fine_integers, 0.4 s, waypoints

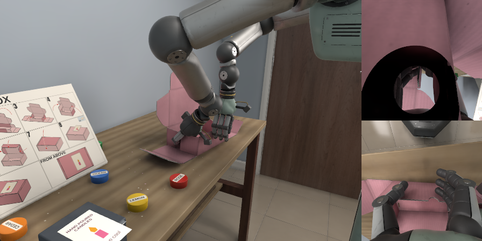R 415 -10 62, 0 -1 -100, -13 99 -1, 60, tips 0 -40 145, 23 39 147, 0 38 147, -23 37 146. L 548 126 30, 65 -3 -76, 0 100 -4, 0, tips 0 5 141, 23 -10 142, 0 -9 145, -23 -8 145. Base. Camera -56 865 423, 59 -75 -30, -78 -63 2
41503,-1039,6193,-2077,31325,-127,5963,0,-3951,14506,2303,3884,14707,0,3782,14685,-2303,3722,14592,54828,12615,3028,-167,24382,-439,0,0,514,14082,2303,-1027,14231,0,-941,14489,-2303,-823,14508,0,0,0

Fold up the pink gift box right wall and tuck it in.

41665,-1040,6112,-2096,31315,-85,5996,0,-3996,14509,2303,3918,14703,0,3721,14673,-2303,3822,14592,54382,12936,1418,-51,22733,-174,0,0,-1423,12832,2303,399,13912,0,236,13969,-2303,289,13969,-2,-5,4
